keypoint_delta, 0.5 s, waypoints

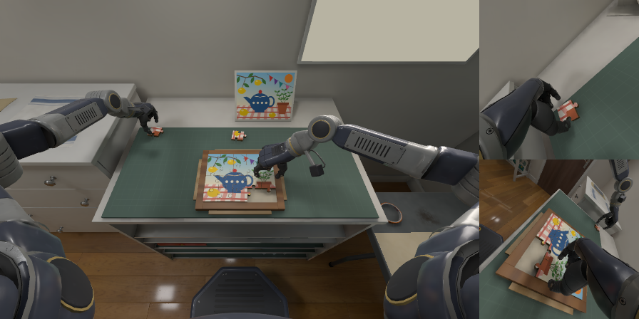R 93 543 328, -2 100 0, -100 -2 3, 32, tips 15 14 124, 15 78 125, 7 43 71, -10 40 63, -22 39 57. L -357 556 574, 1 100 2, -16 3 -99, 32, tips 15 -14 125, 15 -79 125, 6 -43 74, -10 -40 66, -22 -39 59. Base. Head 0 54. Camera 605, 0 81 59, 100 0 0

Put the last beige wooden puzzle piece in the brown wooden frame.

R462494578494500472507500536t500500500i500501501m500500503r500500503l501499502 L500500500t500500499i500500500m500500500r500500500l500500500 B500500500
